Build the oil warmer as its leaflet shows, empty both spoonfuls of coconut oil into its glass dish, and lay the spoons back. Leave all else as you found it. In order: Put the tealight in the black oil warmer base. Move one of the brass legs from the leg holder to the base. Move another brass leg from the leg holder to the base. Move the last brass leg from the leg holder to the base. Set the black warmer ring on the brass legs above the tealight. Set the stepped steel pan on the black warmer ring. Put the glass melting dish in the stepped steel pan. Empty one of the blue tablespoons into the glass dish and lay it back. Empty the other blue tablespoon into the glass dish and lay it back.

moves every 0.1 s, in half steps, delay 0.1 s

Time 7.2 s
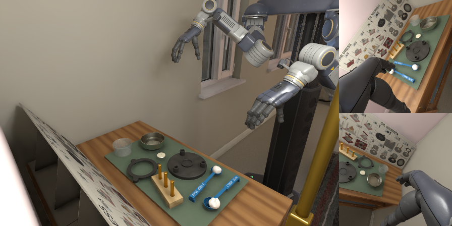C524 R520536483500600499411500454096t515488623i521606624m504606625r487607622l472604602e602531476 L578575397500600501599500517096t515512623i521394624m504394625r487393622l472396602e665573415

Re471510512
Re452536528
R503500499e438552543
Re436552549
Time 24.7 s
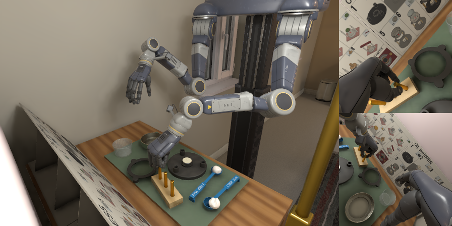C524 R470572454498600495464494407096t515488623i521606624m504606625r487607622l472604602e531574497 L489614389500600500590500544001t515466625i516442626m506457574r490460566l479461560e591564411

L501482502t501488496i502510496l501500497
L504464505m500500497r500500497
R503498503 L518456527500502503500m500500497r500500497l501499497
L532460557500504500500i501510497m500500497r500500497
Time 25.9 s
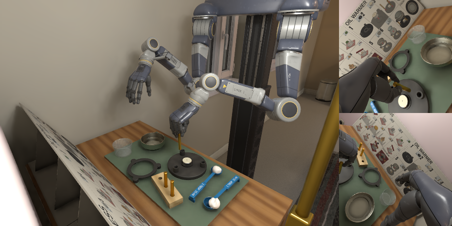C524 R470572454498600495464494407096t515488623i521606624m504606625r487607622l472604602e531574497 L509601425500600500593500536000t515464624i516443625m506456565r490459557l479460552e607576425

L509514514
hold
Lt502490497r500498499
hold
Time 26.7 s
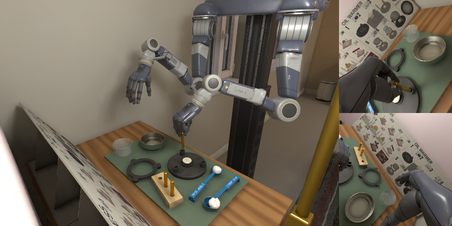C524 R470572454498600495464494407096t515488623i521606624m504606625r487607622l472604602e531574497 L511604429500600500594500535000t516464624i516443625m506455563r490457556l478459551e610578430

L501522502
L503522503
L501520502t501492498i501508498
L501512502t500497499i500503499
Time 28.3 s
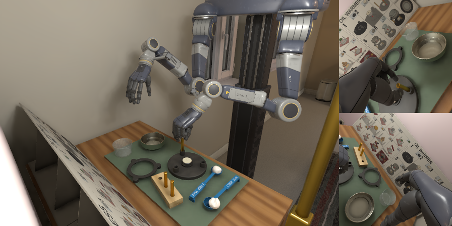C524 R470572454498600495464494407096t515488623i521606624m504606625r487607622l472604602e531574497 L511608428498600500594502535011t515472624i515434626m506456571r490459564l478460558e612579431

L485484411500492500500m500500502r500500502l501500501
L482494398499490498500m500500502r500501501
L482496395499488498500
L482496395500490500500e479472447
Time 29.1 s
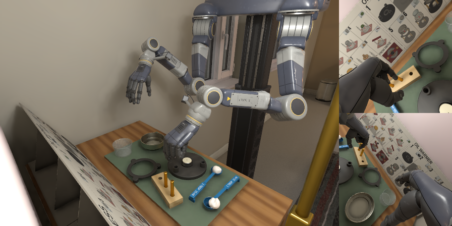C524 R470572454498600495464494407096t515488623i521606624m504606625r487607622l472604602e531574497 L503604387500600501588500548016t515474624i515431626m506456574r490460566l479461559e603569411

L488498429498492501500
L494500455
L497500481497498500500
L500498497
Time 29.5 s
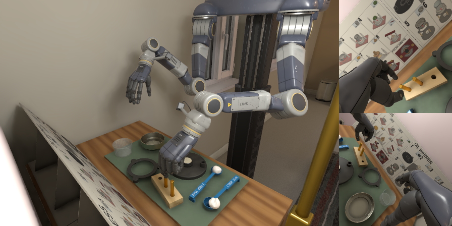C524 R470572454498600495464494407096t515488623i521606624m504606625r487607622l472604602e531574497 L500604370500600501585500552015t515474624i515431626m506456574r490460566l479461560e598563405

L501498502
hold
Lt500497500i500504500
L501508502t500496499i500505499l500500499
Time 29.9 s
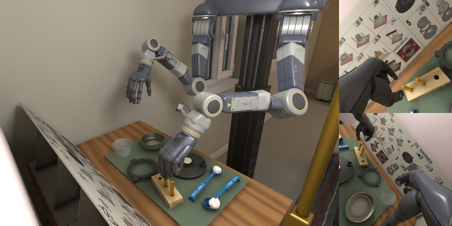C524 R470572454498600495464494407096t515488623i521606624m504606625r487607622l472604602e531574497 L500604370500600500585500553015t515474624i515431626m506456574r490460566l479461560e598563405

L501518502t500497500i500503500l500499500
L503528503t500497500i500504499
L503534503t500500501i499500500
L503530503
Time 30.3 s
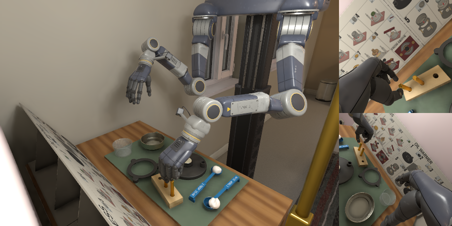C524 R470572454498600495464494407096t515488623i521606624m504606625r487607622l472604602e531574497 L500609370500600500585500553009t515470624i515436625m506456574r490460566l478461560e598564406

L501522502t499497500i500503500
L501512502t500494500
L501504502i501504500
Lt500495500i500504500
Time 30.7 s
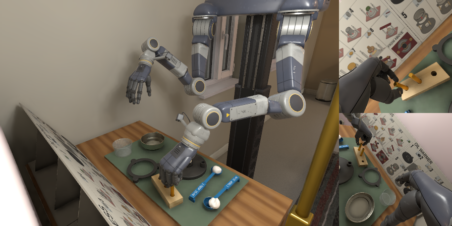C524 R470572454498600495464494407096t515488623i521606624m504606625r487607622l472604602e531574497 L500614370500600500585500552004t515467625i515439625m506456574r490460566l478460560e598565407

Lt500495500
Lt500499500
Lt501496499i501504499m500500499l501500499
Lt501492497i501508497m500500497r500499498l501500498
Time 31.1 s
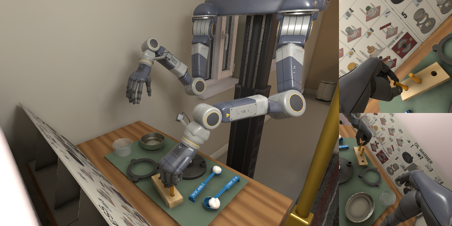C524 R470572454498600495464494407096t515488623i521606624m504606625r487607622l472604602e531574497 L500614370500600500585500553001t515465625i516440626m506456574r490460566l478460560e598565407

Lt501488496i502511496r500500497l501500497
L501496502m500500497r500500497
L501484502t501488496i502511497m500500497r500500497l500500497
L504468505m500500497r500500497
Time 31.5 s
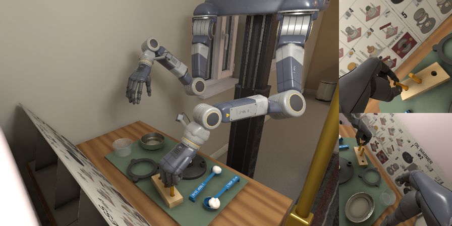C524 R470572454498600495464494407096t515488623i521606624m504606625r487607622l472604602e531574497 L500613370500600500585500553000t515463624i516442625m507456571r490460563l479460557e598565407

L517460520m500500497r500500497l500500498
L531458540m500500497r500500497l500499498e529514507
L546470561
L559482573m500500497r500499498l500499498
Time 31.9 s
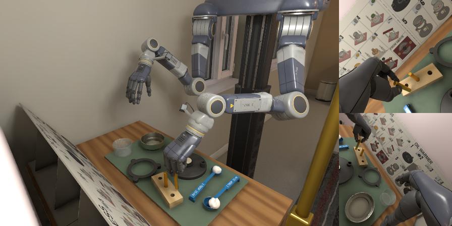C524 R470572454498600495464494407096t515488623i521606624m504606625r487607622l472604602e531574497 L505605375499600499585501553000t515463624i516441626m507456567r490460559l478460554e602566408

L563488581
L563488581m500500497r500499498l500499498
L561490582502500499500
L561490579
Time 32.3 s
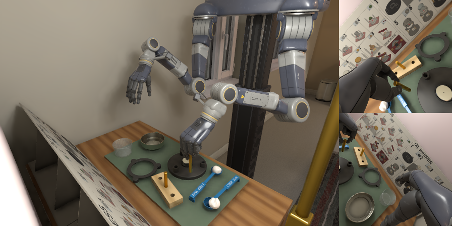C524 R470572454498600495464494407096t515488623i521606624m504606625r487607622l472604602e531574497 L518603392499600499585501553000t515463624i516441626m507456564r490459557l478459552e612575421

L559492576i501511496m500499499r499498499
L552494568
L534506547
L518516524
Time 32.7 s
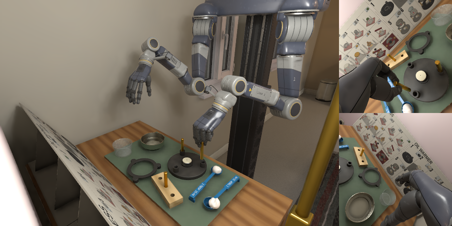C524 R470572454498600495464494407096t515488623i521606624m504606625r487607622l472604602e531574496 L529601407499600500585501553000t515463624i516441625m507455563r490457556l478458551e619581441

L508514509
hold
hold
hold
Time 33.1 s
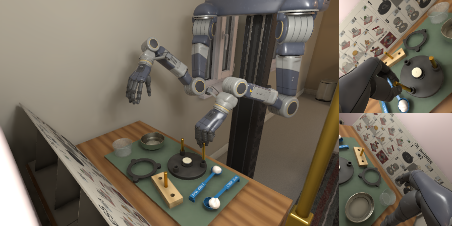C524 R470572454498600495464494407096t515488623i521606624m504606625r487607622l472604602e531574496 L531603409500600500585500553000t515463624i516441625m507455563r490457556l478458551e621582449

L501508502498500504500
L503518500497500505500
L503524500498500504500
L501524502
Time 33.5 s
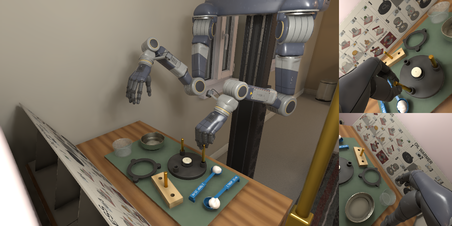C524 R470572454498600495464494407096t515488623i521606624m504606625r487607622l472604602e531574497 L531606408497600499585503553000t515463624i516441625m507455563r490457556l478458551e621582453

L501524502
L503522500t501492497i501509497
L503514500t500497499i500503499
Lt500501500i500499500
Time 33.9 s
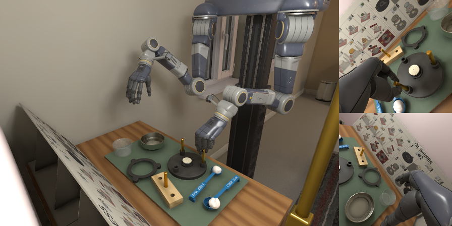C524 R470572454498600495464494407096t515488623i521606624m504606625r487607622l472604602e531574496 L531611408497600499585503553000t515464624i516441625m507455563r490457556l478458551e621582457

Lt500502500i500498500
Lt500503500i499497500
Lt500504500i499496500
L501500502t500505500i499496500m500501505r500502504l501502502
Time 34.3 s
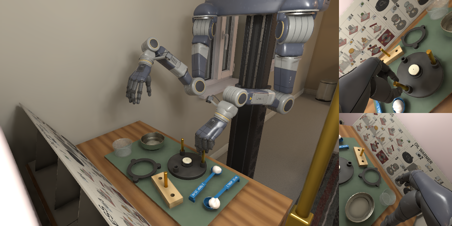C524 R470572454498600495464494407096t515488623i521606624m504606625r487607622l472604602e531574496 L531612408497600499585503553005t515466624i515439626m507455563r490457556l478458551e621582458

Lm500501504r500501504l500501503
Li500499500m500501507r500502507l501502506
L501496502
L501482502m499499504r500500503l500500503
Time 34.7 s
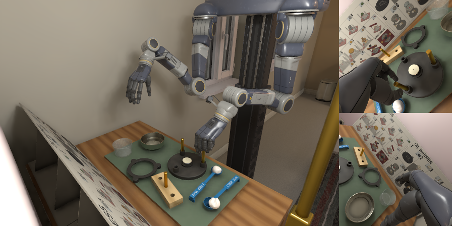C524 R470572454498600495464494407096t515488623i521606624m504606625r487607622l472604602e531574496 L531612408497600499585503553010t515471624i515435626m507456569r490459562l478460556e621582458

L497468497t500504500i500497500m499500502r500500502l500500502
L476466481m500500502r500500502
L452474462m500500502e487488354
L434486446502500499500m500500502r500500501l501500501e470472337
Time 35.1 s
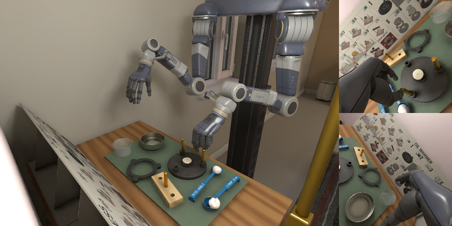C524 R470572454498600495464494407096t515488623i521606624m504606625r487607622l472604602e531574496 L527606406497600499585503553014t515474624i515433626m506456572r490460565l478461559e621582449

L425494435
L417494436502500499500m500500501
L418494436
L420494439500500500500
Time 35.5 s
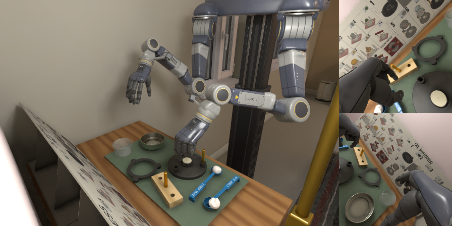C524 R470572453498600495464494407096t515488623i521606624m504606625r487607622l472604602e531574496 L510605392499600500585501553015t515474624i515432626m506456574r490460566l479461559e611574419

L428496446500500500500
L447498459
L466500471
L486502486
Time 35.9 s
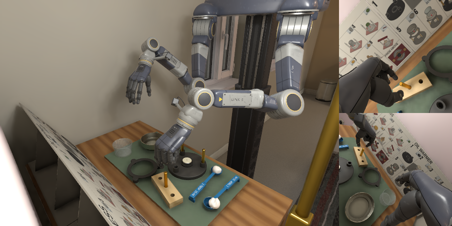C524 R470572454498600495464494407096t515488623i521606624m504606625r487607622l472604602e531574497 L496604381500600500585500553015t515474624i515432626m506456574r490460566l479461559e597564407

L499500498500500500500
hold
hold
L501510502t501497500i500503500
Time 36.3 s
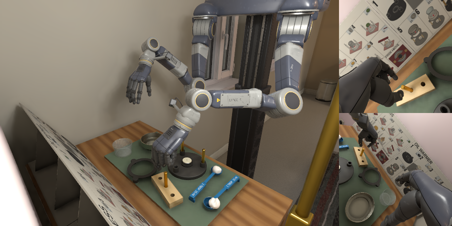C524 R470572454498600495464494407096t515488623i521606624m504606625r487607622l472604602e531574497 L495604380500600500585500553015t515474624i515432626m506456574r490460566l479461559e594563407

L503520500t501496499i501506499
L503530500t500497500i500503500e503500500
L503534500t500497500i500504499
L501530502t500500501i499499500
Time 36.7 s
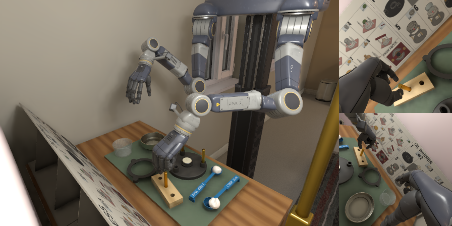C524 R470572454498600495464494407096t515488623i521606624m504606625r487607622l472604602e531574497 L495609379500600500585500553010t515471624i516436625m506456574r490460566l479461559e595563407

L503522503t500498499i500504499
L503512503t500498500i500502500
L501504502t500496500i500503500
L501500502i500503501
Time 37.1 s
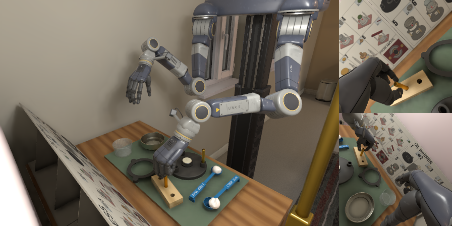C524 R470572454498600495464494407096t515488623i521606624m504606625r487607622l472604602e531574497 L495614380500600500585500553006t515469624i516439625m506456574r490460566l479461559e595564408

Lt500496500i500503500
Lt500496500i501505500
Lt500496500
Lt500497499i501504499
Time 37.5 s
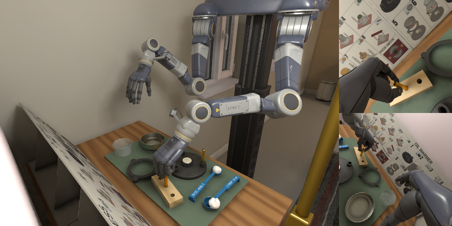C524 R470572454498600495464494407096t515488623i521606624m504606625r487607622l472604602e531574497 L495614380500600500585500553002t515466625i516441626m506456574r490460566l479461559e595564408

Lt500493497i501508497m500500498r500500498l500500498
L501498502t501489496i502511495m500500497r500500497
L501486502i501510496m500500497l501500497
L503470503i501510497m500500497r500500497
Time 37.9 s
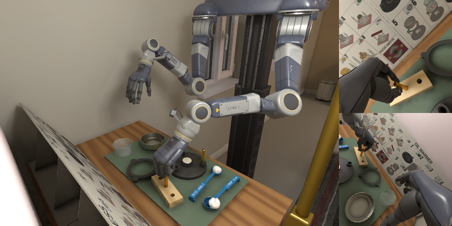C524 R470572454498600495464494407096t515488623i521606624m504606625r487607622l472604602e531574497 L495614380500600500585500553001t515465624i516443625m506456572r490460563l479461558e595564408

L509458516m500500497r500500497l501499498
L515454537m500500497l500500498
L525462560m500500497r500500497l500500498
L533472577
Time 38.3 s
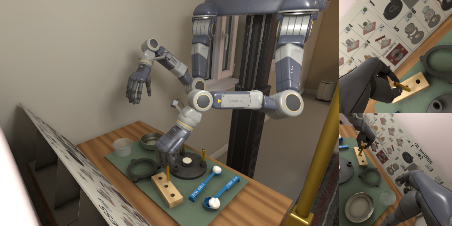C524 R470572454498600495464494407096t515488623i521606624m504606625r487607622l472604602e531574497 L497605385500600500585501553001t515465624i516443625m506456568r490460561l479460555e597565408

L533480579t502489497m500500497r500499497l500499498
L528486571e518518521
L519502547m500500497r500499498l500499498e513512512
L511514522
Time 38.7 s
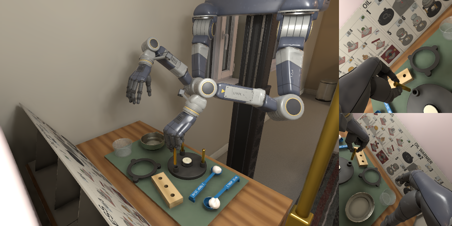C524 R470572454498600495464494407096t515488623i521606624m504606625r487607622l472604602e531574497 L503601400499600500585501553001t515465624i516443626m507456565r490459558l478459553e602570414

L504512507
Lm500499499r500499499l500499499
hold
L503498503
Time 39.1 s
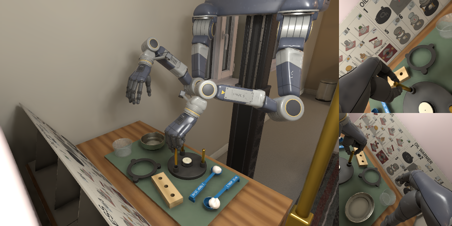C524 R470572454498600495464494407096t515488623i521606624m504606625r487607622l472604602e531574496 L504604402500600500585500553001t515465624i516443626m507455563r490458556l478459551e603571416

L503500503
L501508502500500503500
L500516500498500504500
L503522500498500504500
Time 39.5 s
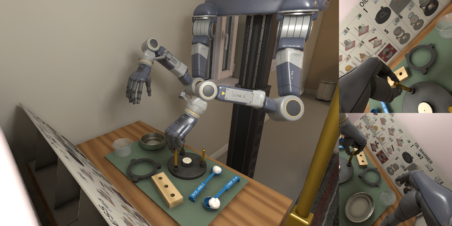C524 R470572454498600495464494407096t515488623i521606624m504606625r487607622l472604602e531574497 L504605402499600500585501553001t515465624i516443626m507455563r490458556l478458551e604572416

L503524500
L501522502
L501518502t501492497i501508497r500499500
L501512502t500497499i500503499
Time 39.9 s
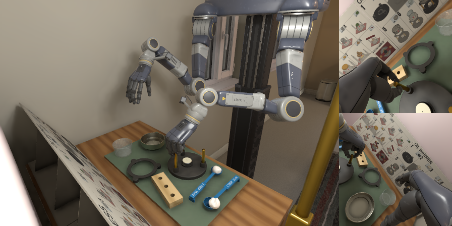C524 R470572454498600495464494407096t515488623i521606624m504606625r487607622l472604602e531574497 L504610402498600499585503553001t515465624i516443626m507455563r490458556l478458551e605573418

L501506502t500501500i500499500r500501500
Lt500502500i500498500r500501500
Lt500503500i499497500
Lt500504500i499496500
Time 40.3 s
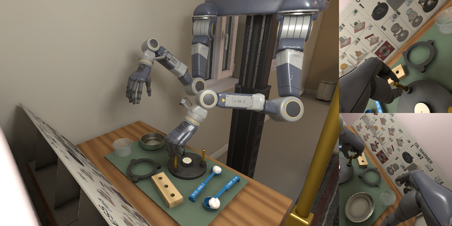C524 R470572454498600495464494407096t515488623i521606624m504606625r487607622l472604602e531574497 L504612402497600499585503553004t515467624i516441626m507455563r490458556l478458551e605574419

Lt500504500i499494500m500502503r500500503l500502504
Lm500501504r500501503l500501503
L503496500i500498500m500501507r500501507l501502506
R497500505 L503484500m500500504l501500503
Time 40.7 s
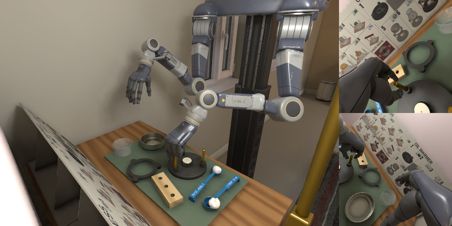C524 R470572454498600495464494407096t515488623i521606624m504606625r487607622l472604602e531574497 L504612402498600499585503553010t515471624i515435626m507456566r490459559l478460554e606574419

R492506512 L498474501t500504500i500497500l500500503
R484528521 L477476507t500512501i500488500m500500502r500500502l500500502
R478552529 L453484513500498500500t500520501i500480500r500500502
R472564532 L432504518t500525500i500476500m499500502
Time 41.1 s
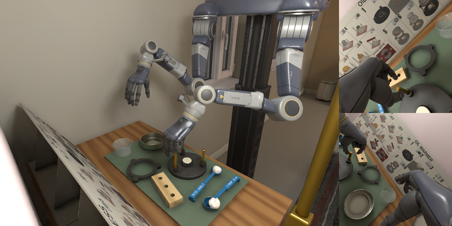C524 R467576457498600495464494407096t515488623i521606624m504606625r487607622l472604602e531575498 L500607402497600499585503553022t515479625i515427626m507456570r490459564l478460558e603572417

R472562532500500500500 L417522523500498497500t500526499i500475499m499500504l500500501
R479548525 L412528522t500522498i500480498m500500503r500500501
R489530517 L412528522500498500500i500488498e412454504
R498514507 L420530520501496502500l501501501e417454513
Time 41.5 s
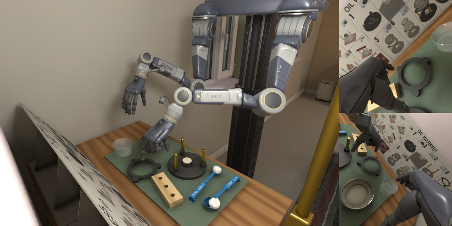C524 R462588463498600495464495407096t515488623i521606624m504606625r487607622l472604602e533577504 L482612407500600500584501554068t514510624i515397624m506456574r490459566l478460559e586565415

L433532517
R503498500 L459530511
L484528506
L498518501
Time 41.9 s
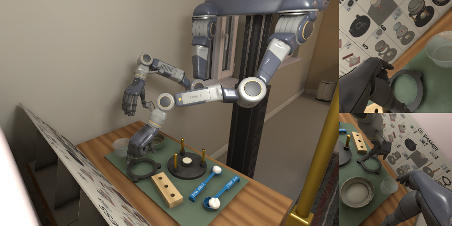C524 R461590463498600495464495407096t515488623i521606624m504606625r487607622l472604602e533578505 L470619410500600500583500556071t515512623i515395624m506456574r491459566l479461560e571557419

hold
hold
hold
hold
hold
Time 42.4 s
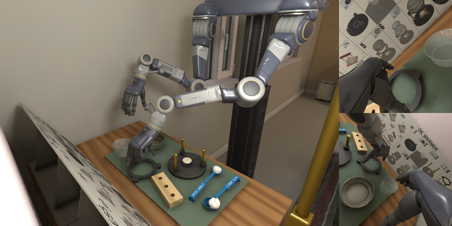C524 R461590463498600495464495407096t515488623i521606624m504606625r487607622l472604602e533578505 L469621410499600500583501556071t515512623i515395624m506456574r491459566l479461560e570557420

Li500498499m500500501
Lt501506498i501492497m499497510r499500503
Lt500514493i503483491m498477533r498494525l500501512
Lt500519487i505477485m497439538r495461547l497483538
Lt500517486i505483487m499426522r495421537l492442541
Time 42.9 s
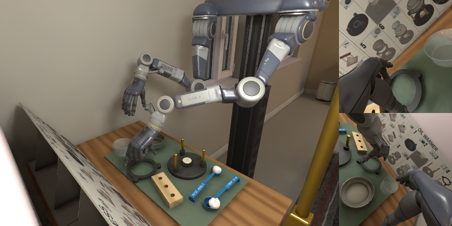C524 R461590463498600495464495407096t515488623i521606624m504606625r487607622l472604602e533578505 L469621410499600500583501556093t515523619i517385620m505445599r489458583l479463568e571557420

Lt501510490i503490490m500437499r499423513l490417510
Lt499505495l491435486
Lt500502498r502484493l498469480
Lr501491494l501491491
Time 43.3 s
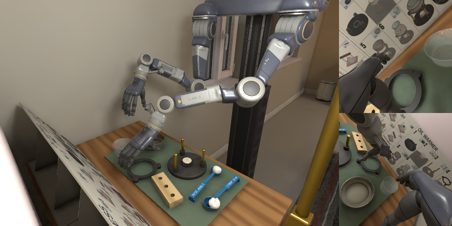C524 R461590463498600495464495407096t515488623i521606624m504606625r487607622l472604602e533578505 L469621410499600500583501556096t515536607i521371608m504371609r487376609l468381590e571557420

L503504500t500494506i500506505m500507507r500502503l503501502
L503514500t500490509m500510509r500503503
L503526500t500492507i500506505m500505504r500504504
L504536499t500497502i500506504m500504503r500504504l501503504
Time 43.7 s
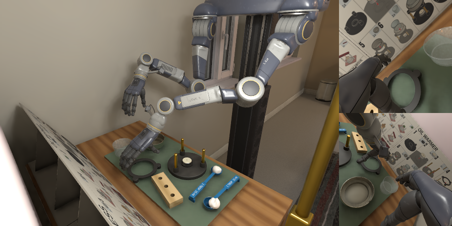C524 R461590463498600495464495407096t515488623i521606624m504606625r487607622l472604602e533578505 L469623410499600500583501556096t515529613i521376612m504377615r488376610l471379589e570557420

L504536499l501504504
L503530500r500503502l501503503
L503520500t500499501
Lt500501499m500502500
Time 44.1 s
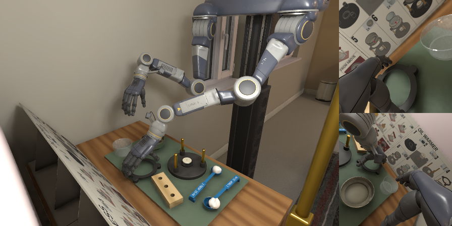C524 R461590463498600495464495407096t515488623i521606624m504606625r487607622l472604602e533578505 L470630410499600500583501555096t515528614i521380615m504379617r488379613l472384593e569557423

Lt500496502i500503502m500503501
Li500504503m500503502r500503502l500502502
Lt500490506i500510507m500511507r500512507l500510508
Lt500491506i500510507m500511507r500512507l500511509
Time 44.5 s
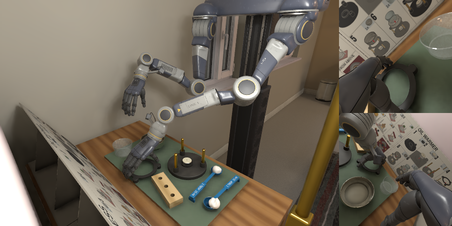C524 R461590463498600495464495407096t515488623i521606624m504606625r487607622l472604602e533578505 L470631410499600500583501556096t515524616i521384618m504383619r488381614l472385594e568557423

Lt500492505i500511506m500511505r500511506l500510507
L504500502t500497502i500503501m500500499r500504503l500504502
Lt501496500i500505501m500500499r500499500
Lt500488502i500507501m500502499r500501500
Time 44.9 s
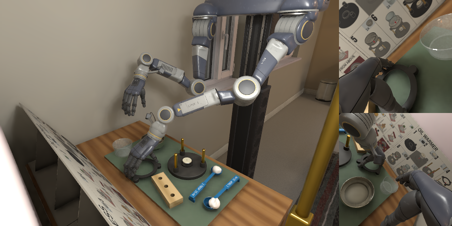C524 R461590463498600495464495407096t515488623i521606624m504606625r487607622l472604602e533578505 L469631410499600500583501555096t515521619i521389622m504389623r487392621l472397603e568557423

Lt500487503i500508502m500504500r500503501l500499500
Li500511504m500508502r500504501l500500501
Lt499489503i499513505m500509503l500502502
Lt498490503r501505501
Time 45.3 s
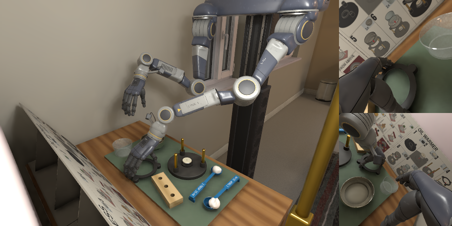C524 R461590463498600495464495407096t515488623i521606624m504606625r487607622l472604602e533578505 L470631410499600500583501555096t516516620i521388621m504388622r487390621l472396602e568557423

hold
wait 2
L504498502
L504484502
L506464500t497489502m501508502
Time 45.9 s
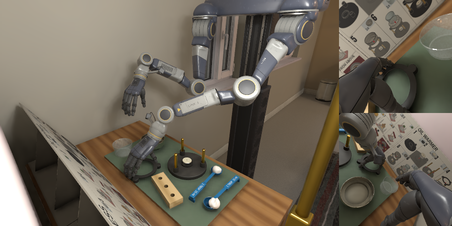C524 R461590463498600495464495407096t515488623i521606624m504606625r487607622l472604602e533578505 L470631410499600500583501556096t516517621i521388621m504388623r487391620l472399604e568557423

L508432501
L520412502499504498500t500487502i500512504m500507502r500504501l500501500
L541408505500514500500t502489503m500506501l500498499e547512460
L565420508500522500500t501508500i501494499m500499500r499500500l500497498
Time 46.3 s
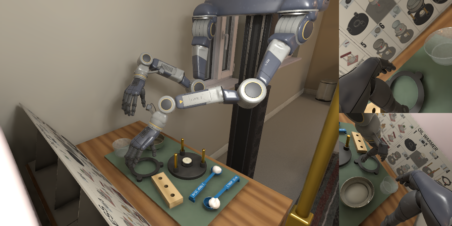C524 R461589463498600495464495407096t515488623i521606624m504606625r487607622l472604602e533578505 L471618410499600500584501555091t514505623i520402626m504397625r488395622l472400605e573558419

L553452507500516500500t500506501i500494499m500499500r500501500l500497499
Lt500507499i500494498m500496500r500499500l500498499
Lt501502500m500498500
hold
